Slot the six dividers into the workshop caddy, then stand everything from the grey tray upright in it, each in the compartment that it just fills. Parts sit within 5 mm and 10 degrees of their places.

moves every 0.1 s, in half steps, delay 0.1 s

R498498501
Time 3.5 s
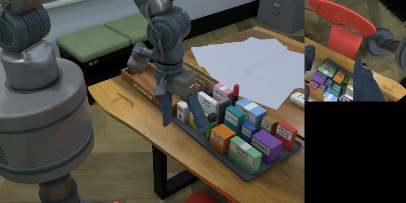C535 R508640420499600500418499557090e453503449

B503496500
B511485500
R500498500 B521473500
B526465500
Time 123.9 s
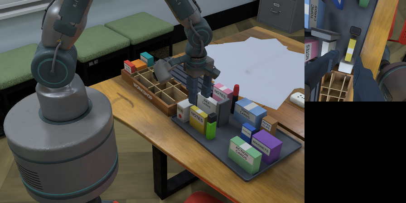C535 R533672486498600501417499444043e475532480

R553506427
R535508450
R517504475
hold
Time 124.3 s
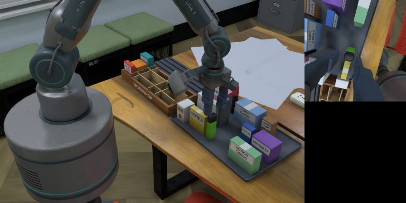C535 R543674472498600501417499444043e482536473

hold
hold
R497498499499500498500
R497500499
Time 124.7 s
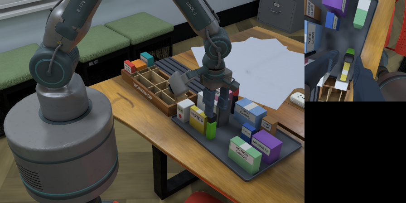C535 R543674472499600500417499444043e482536473

R498508501
R497518503
R497530503
R498534501
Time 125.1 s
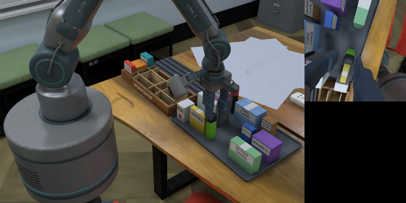C535 R543676472499600500417499444043e483537473

R500528500
R503516501
R501506502
hold
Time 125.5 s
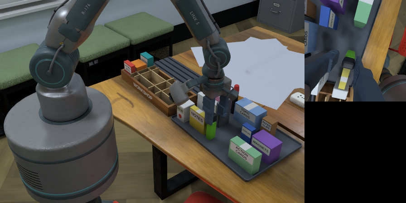C535 R543682473499600500417499444043e487540473

hold
R497498499500500500485
hold
hold
hold
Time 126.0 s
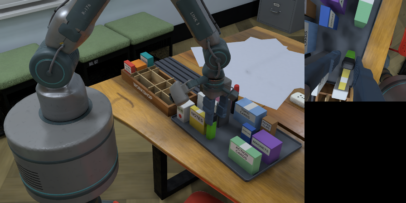C535 R544682473499600500417499444030e488540473

hold
R496496501500500500496
hold
hold
